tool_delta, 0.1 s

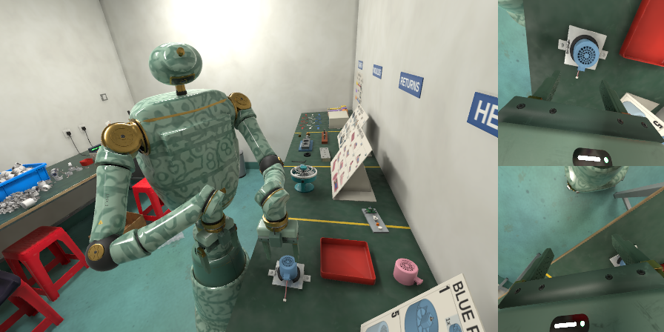R -158 542 525, -1 100 1, 65 0 76, 110. L 30 541 500, 6 100 -2, 96 -6 -28, 73. Base. Camera 669, -6 42 91, 99 13 0

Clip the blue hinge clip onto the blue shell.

R500500500 L510484464500500499527 B500500500
